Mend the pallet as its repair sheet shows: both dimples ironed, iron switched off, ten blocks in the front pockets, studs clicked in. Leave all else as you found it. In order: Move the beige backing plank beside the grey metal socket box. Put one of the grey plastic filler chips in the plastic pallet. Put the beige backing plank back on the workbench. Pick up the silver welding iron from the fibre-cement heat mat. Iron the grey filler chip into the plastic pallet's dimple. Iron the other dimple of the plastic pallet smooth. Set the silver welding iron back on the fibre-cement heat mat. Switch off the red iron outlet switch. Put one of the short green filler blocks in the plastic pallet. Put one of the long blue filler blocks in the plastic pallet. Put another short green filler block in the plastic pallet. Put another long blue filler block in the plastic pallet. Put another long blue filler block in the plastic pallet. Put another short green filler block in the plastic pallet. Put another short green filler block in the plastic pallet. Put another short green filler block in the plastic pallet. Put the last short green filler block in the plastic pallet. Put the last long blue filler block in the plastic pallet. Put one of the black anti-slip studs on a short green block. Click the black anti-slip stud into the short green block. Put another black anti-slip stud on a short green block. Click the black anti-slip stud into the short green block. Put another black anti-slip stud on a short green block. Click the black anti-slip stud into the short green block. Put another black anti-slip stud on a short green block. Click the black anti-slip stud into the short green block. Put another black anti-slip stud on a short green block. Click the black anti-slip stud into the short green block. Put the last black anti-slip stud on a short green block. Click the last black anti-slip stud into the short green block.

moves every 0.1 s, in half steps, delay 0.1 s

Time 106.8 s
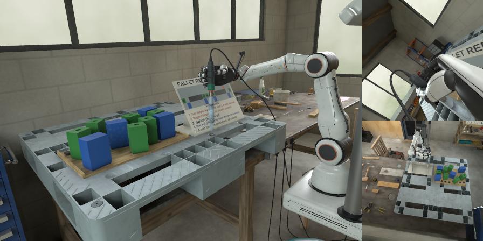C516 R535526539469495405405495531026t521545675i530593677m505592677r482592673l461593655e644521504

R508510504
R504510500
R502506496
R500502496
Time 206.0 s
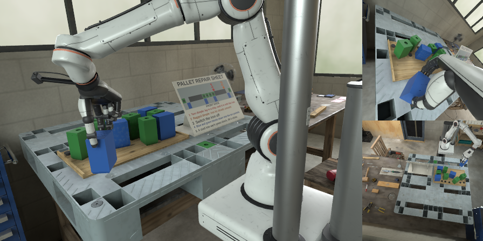C516 R432561435500600500498500600082t522513677i534616678m509617678r486560580l469560572e536471405

R531500453500464500500
R531500455498466500500
R533500455498466500500
R533498453498466502500
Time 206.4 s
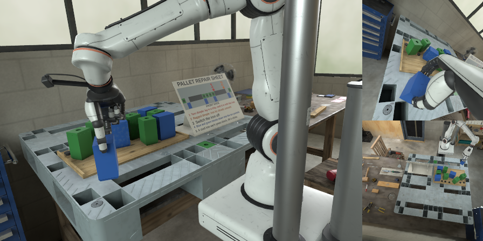C516 R438562425501600501471500596082t522513677i534616678m509617678r486560580l469560572e550469404

R531498455498466502500
R531500455498466500500
R531502455498466498500
R531508457500466500500
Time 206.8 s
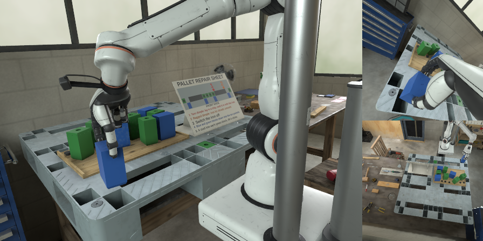C516 R445562413500600501445500583082t522513677i534616678m509617678r486560580l469560572e565468406

R527516461498470500500
R517520477498482500500
R508520494
R502516500
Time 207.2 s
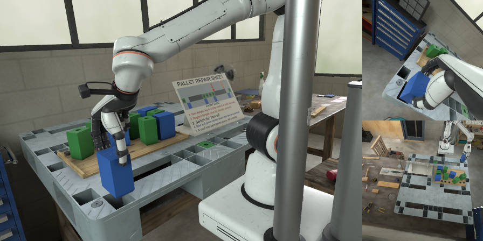C516 R449567407500600501433499574082t522513677i534616678m509617678r486560580l469560572e570469408

R500508502
hold
R502498502
hold
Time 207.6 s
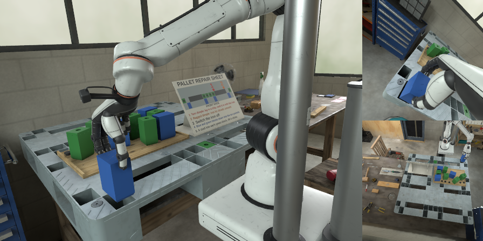C516 R449568407500600500433500574082t522513677i534616678m509617678r486560580l469560572e570469407

hold
hold
hold
hold
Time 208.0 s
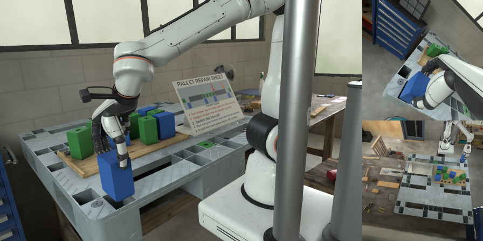C516 R449568407500600500433500574082t522513677i534616678m509617678r486560580l469560572e570469407

R502498502
hold
hold
R498510506
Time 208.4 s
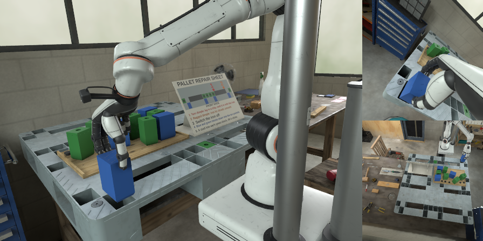C516 R449568407500600500433500574082t522513677i534616678m509617678r486560580l469560572e570469407

R494522508
R496530508
R500534504
R502544502
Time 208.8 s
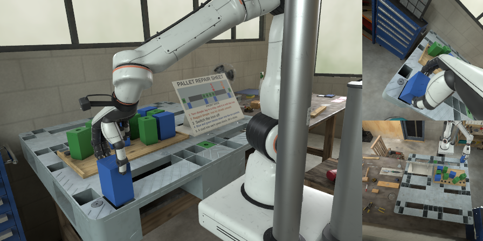C516 R448573408500600500433500574082t522513677i534616678m509617678r486560580l469560572e567468407

R502558500
R502570500
R502576502
R502568502
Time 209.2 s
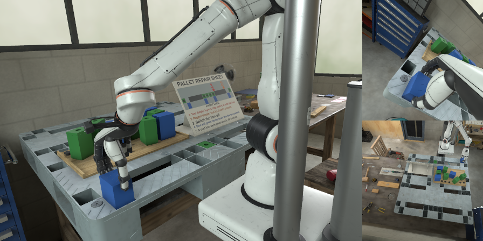C516 R448589408501600500433500574082t522513677i534616678m509616678r486560580l469560572e558468405

R502552502t500519499i500491500m500490499
R504528502t500506500i500497500m500497500
R502510502t500499500i500501500m500501500
Rt500499500i500501500
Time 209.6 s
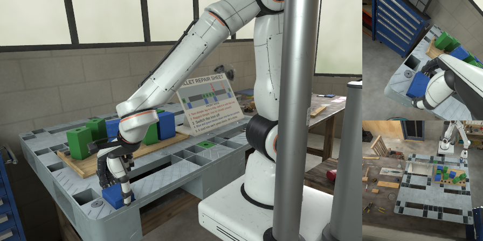C516 R448597408500600500433500574084t521512677i534617678m509617679r486560580l469560572e553468404

R502500500t500499500i500502500m500502500
Rt500499500i500503500m500503500
Rt500495500i500507500m500508500r500499502l500499502
Rt500495500i500508500m500511500r500496504l500500504
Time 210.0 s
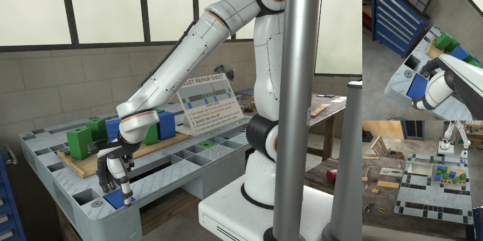C516 R448597408500600500433500574089t521510677i534620678m509619678r486560580l469560572e553468404

Rm500510500r500498508l500498505
Rm500507500r500499506l501497508
R502484510r500500504
R505462524r500500507l501498506
